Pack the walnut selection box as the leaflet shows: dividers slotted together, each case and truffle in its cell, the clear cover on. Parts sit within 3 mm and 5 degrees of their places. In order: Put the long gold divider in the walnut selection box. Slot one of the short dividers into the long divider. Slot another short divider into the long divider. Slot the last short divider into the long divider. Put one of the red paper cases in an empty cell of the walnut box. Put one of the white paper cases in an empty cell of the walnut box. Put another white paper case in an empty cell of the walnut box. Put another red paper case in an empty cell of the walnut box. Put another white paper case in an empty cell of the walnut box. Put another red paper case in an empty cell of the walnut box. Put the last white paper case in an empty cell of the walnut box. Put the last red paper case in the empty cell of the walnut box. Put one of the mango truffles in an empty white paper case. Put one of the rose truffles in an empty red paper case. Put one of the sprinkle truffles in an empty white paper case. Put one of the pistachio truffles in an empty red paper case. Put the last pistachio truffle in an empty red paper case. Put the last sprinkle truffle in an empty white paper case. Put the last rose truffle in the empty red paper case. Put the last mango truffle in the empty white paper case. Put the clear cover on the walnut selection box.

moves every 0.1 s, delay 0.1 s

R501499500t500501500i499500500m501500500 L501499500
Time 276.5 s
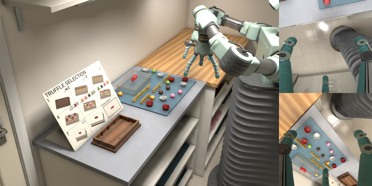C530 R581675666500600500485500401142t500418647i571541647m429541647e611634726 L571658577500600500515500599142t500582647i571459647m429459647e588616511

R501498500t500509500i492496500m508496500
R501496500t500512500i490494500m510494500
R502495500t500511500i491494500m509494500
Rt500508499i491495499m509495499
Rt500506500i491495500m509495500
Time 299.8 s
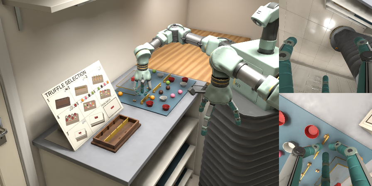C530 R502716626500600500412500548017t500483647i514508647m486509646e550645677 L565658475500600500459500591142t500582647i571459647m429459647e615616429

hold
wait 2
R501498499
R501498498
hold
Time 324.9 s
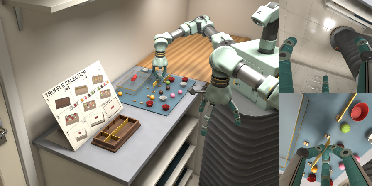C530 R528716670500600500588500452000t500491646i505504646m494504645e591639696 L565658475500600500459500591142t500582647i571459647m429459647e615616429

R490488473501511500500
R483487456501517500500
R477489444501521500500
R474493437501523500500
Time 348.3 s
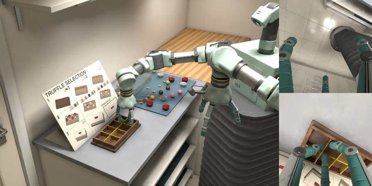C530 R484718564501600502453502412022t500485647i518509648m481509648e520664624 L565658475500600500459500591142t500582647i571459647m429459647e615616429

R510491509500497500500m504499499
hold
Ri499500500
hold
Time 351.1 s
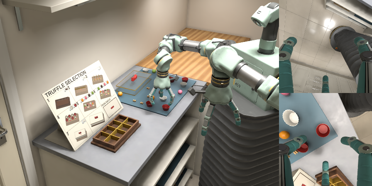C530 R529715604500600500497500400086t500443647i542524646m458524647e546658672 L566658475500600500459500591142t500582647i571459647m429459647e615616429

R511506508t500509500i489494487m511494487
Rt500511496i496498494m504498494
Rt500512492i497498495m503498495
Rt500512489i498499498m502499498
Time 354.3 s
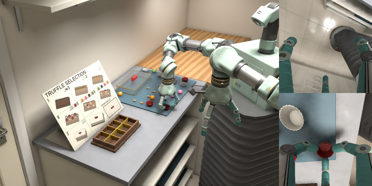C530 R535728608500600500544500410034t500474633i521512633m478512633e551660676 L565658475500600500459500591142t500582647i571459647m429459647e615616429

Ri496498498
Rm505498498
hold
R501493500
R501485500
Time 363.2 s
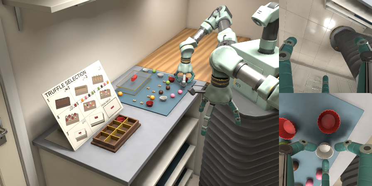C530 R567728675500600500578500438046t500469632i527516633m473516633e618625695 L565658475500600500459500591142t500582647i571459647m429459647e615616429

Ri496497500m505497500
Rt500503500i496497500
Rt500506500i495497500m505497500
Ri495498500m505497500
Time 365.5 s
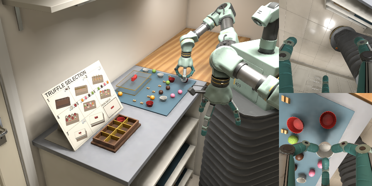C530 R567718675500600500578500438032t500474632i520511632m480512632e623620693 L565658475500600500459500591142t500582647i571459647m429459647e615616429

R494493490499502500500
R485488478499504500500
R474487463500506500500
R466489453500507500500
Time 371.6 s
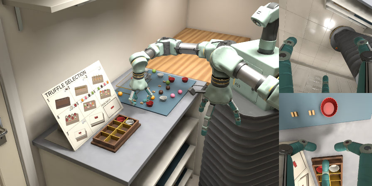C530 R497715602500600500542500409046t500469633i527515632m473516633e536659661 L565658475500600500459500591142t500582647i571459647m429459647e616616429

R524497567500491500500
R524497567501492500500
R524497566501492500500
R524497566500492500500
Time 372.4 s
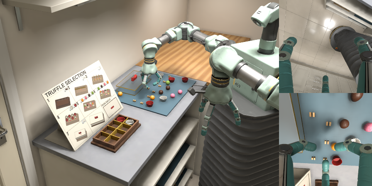C530 R512715647500600500559500419046t500469633i527515632m473516633e568645688 L565658475500600500459500591142t500582647i571459647m429459647e615616429

R524498566501492500500
R524498566501492500500
R524499566501492500500e536484508
R524499567500492500500
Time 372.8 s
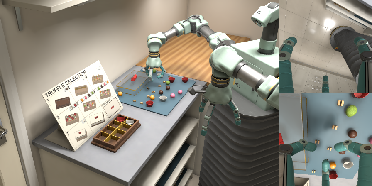C530 R519715669500600500566500425046t500469633i527515632m473516633e583636693 L565658475500600500459500591142t500582647i571459647m429459647e615616429

R524499566500491501500
R523501565500491501500
R522502562501492501500
R519506553501493500500
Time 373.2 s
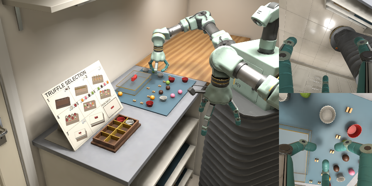C530 R527715691500600499573500432046t500469633i527515632m473516633e593632695 L565658475500600500459500591142t500582647i571459647m429459647e615616429

R516509542501495500500
R510508525
hold
R503500503500499500500
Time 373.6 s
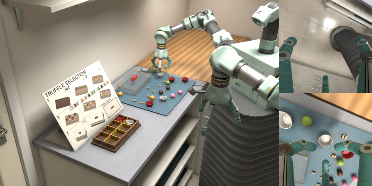C530 R532718706500600500578500437046t500469633i527515632m473516633e596631696 L565658475500600500459500591142t500582647i571459647m429459647e615616429

R502498500
hold
hold
hold
hold
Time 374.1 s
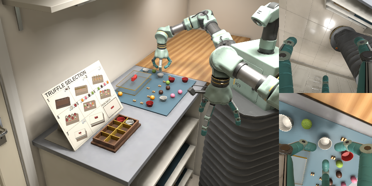C530 R532718707500600500578500438046t500469633i527515632m473516633e596631696 L565658475500600500459500591142t500582647i571459647m429459647e615616429

hold
R501499498
hold
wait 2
R501510499500505500500
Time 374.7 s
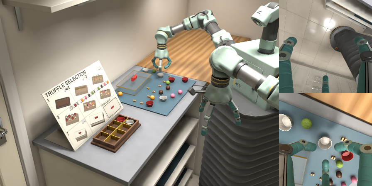C530 R532719707500600500578500438046t500469633i527515632m473516633e596631696 L565658475500600500459500591142t500582647i571459647m429459647e615616429

R501521499500508500500e494513501
R501527499500508500500
R501525499500506501500
R501516500
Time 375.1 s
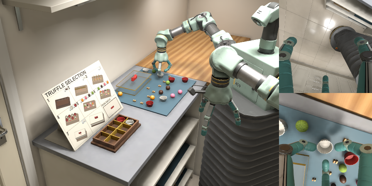C530 R532725707500600500574499432046t500469633i527515632m473516633e595634696 L565658475500600500459500591142t500582647i571459647m429459647e615616429

hold
R502501499
Rt500503500i497499500m503498499
Rt500504500i496498500
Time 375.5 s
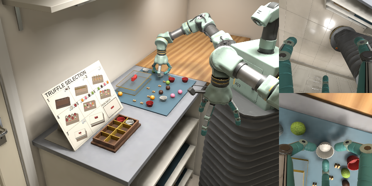C530 R532729707500600500572500431046t500469633i527515632m473516633e594636696 L565658475500600500459500591142t500582647i571459647m429459647e615616429

Rm505497500
Rt500506500i496498500
Ri496498500m504497500
Rt500504500m504497500
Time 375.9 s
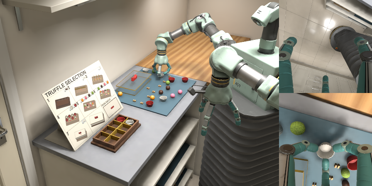C530 R532729707500600500572500431036t500474633i523513632m477513633e594636696 L565658475500600500459500591142t500582647i571459647m429459647e615616429

Rt500500499i499499499m502499499
Rt500502498i496497498m505497497
hold
R501499500t500503499i495497498
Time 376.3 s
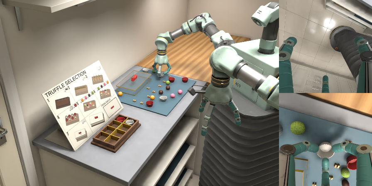C530 R532728707500600500572500431034t500475632i522512632m479512632e594636696 L565658475500600500459500591142t500582647i571459647m429459647e615616429

hold
hold
R501492500m505498498
R501484500
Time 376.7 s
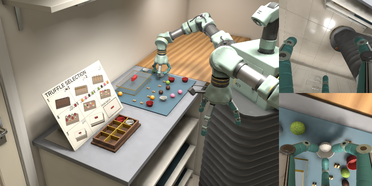C530 R532728707500600500572500431034t500475633i521512632m478512632e594636696 L565658475500600500459500591142t500582647i571459647m429459647e615616429

R501474500
R502468499
R501474499
R502484499
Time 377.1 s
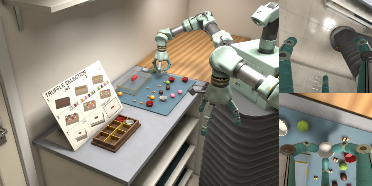C530 R532721707499600500572500431033t500475633i521512632m479512632e596633696 L565658475500600500459500591142t500582647i571459647m429459647e615616429

R501494499
hold
hold
hold
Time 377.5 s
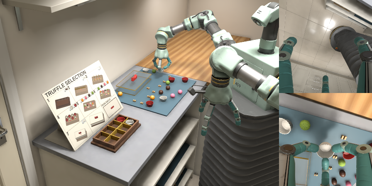C530 R532719707500600500572500431033t500475633i521512632m479512632e597632696 L565658475500600500459500591142t500582647i571459647m429459647e615616429

R496493488500501500500
R490488475500503500500
R482487458500504500500
R477489447500505500500e481506498
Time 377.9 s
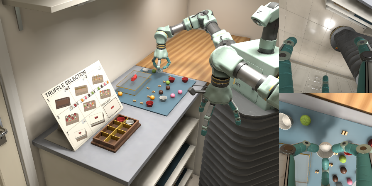C530 R530717702500600500571500430033t500475633i521512632m479512632e596631696 L566658475500600500459500591142t500582647i571459647m429459647e615616429

R474492439500506499500e474511497
R473494436500507500500
R472496436500507500500
R473496436500507500500
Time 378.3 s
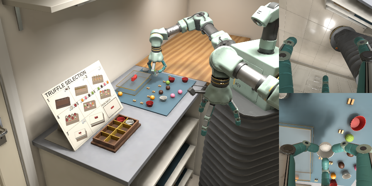C530 R521714683500600500566500425033t500475633i521512632m479512632e589634695 L565658475500600500459500591142t500582647i571459647m429459647e615616429

R473497436500506500500t500504498i497496498
R473497435500506500500
R472497435500506500500
R472496435499507500500
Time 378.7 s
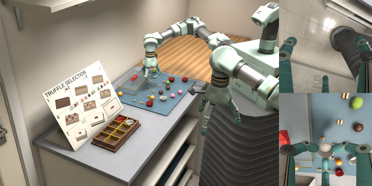C530 R512714662500600500560500420033t500475633i522512632m479512632e576640692 L565658475500600500459500591142t500582647i571459647m429459647e615616429

R472496436499507500500
R472497436500507500500
R473497436500506500500
R473498435500506501500
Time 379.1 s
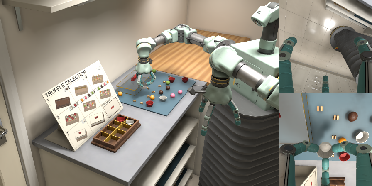C530 R502713640501600500554500416033t500475633i522512632m479512632e560649684 L565658475500600500459500591142t500582647i571459647m429459647e615616429

R472497435500506501500e450519457
R472498435500507501500
R472497436500507500500
R473498436500507500500
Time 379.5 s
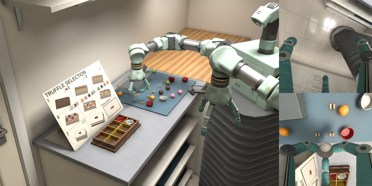C530 R492713619500600500547500412033t500475633i522512632m479512632e544656671 L565658475500600500459500591142t500582647i571459647m429459647e615616429

R473498436500506500500
R473498435500506501500
R473498435500506501500
R473499436500507501500m504498499
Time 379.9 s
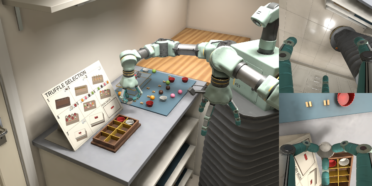C530 R483713598500600500541500409033t500475633i522512632m479512632e531659653 L565658475500600500459500591142t500582647i571459647m429459647e615616429

R472499436500507501500
R473500436500506500500
R473504438500506501500
R476511443500506501500
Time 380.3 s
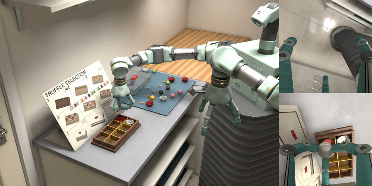C530 R473713577501600500534500406033t500475633i522512632m479512633e521660632 L565658475500600500459500591142t500582647i571459647m429459647e615616429

R483520459500505501500
R491527476e498512464
R497528491e501512482
R500524498i495498497m504497497
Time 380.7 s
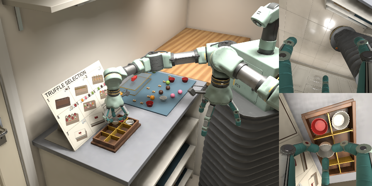C530 R467720563500600501529500404033t500475632i522511632m479512633e518662613 L565658474500600500459500591142t500582647i571459647m429459647e616616429

R501515500
hold
R501501500
R501499500
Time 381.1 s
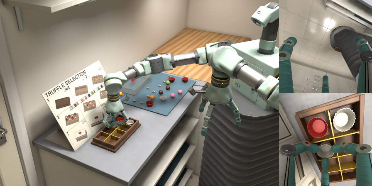C530 R467726563500600500529500404033t500475632i521512632m478512633e519665612 L566658475500600500459500591142t500582647i571459647m429459647e616616429

hold
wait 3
R502499502
hold
R502499502500501500500i497497498m506499497
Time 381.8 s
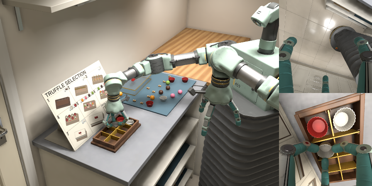C530 R467726563500600500529500404033t500475632i521512632m478511633e519665612 L566658475500600500459500591142t500582647i571459647m429459647e616616429

hold
hold
hold
hold
R501499501t500502499i497498499m504499499
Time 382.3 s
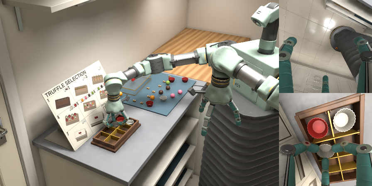C530 R467726563500600500528500404033t500475632i522512632m478512633e519665612 L565658475500600500459500591142t500582647i571459647m429459647e616616429

Rt500501500i499499500m501500500
Rt500499500i501500500m499500500
Rt500497500i502501500m498501500
Rm497501500
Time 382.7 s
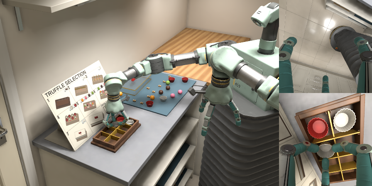C530 R467726563500600500528500404034t500475633i522512632m478512633e519665612 L566658475500600500459500591142t500582647i571459647m429459647e616616429

hold
hold
hold
R504485503500499500500
R508473508t500497500i503502500m496503501
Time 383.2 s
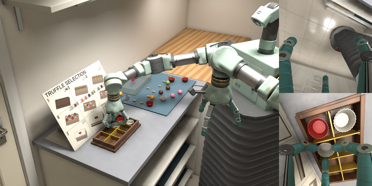C530 R467726563500600500528500404038t500472633i524512632m476513632e519665612 L566658475500600500459500591142t500582647i571459647m429459647e616616429

R520468523500497500500
R532474539500496500500i502502500
R542483551500495500500m499501500
R547490556500495499500i501501500
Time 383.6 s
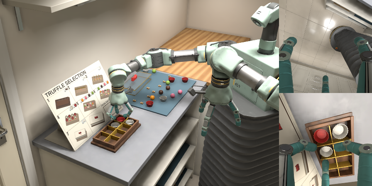C530 R474717571499600500531501405045t500470632i526514632m473516633e519661622 L565658475500600500459500591142t500582647i571459647m429459647e616616429

R548494557500494499500
R548497557500494499500
R548497557500494499500
R549498557500495499500
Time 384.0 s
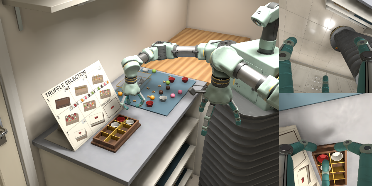C530 R489716590499600500537500407046t500469632i527515632m473516633e527661646 L565658475500600500459500591142t500582647i571459647m429459647e616616429

R548497557500495499500
R548497557500495499500
R548497557500494499500
R548498556500494500500
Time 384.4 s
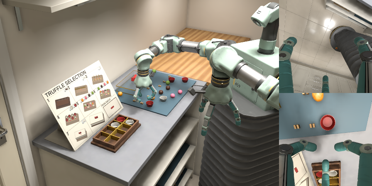C530 R504715609500600500543500410046t500469632i527515632m473516633e540658666 L565658475500600500459500591142t500582647i571459647m429459647e615616429

R548498556500494500500
R548498556500495500500
R548497556501495499500
R548498556501495499500
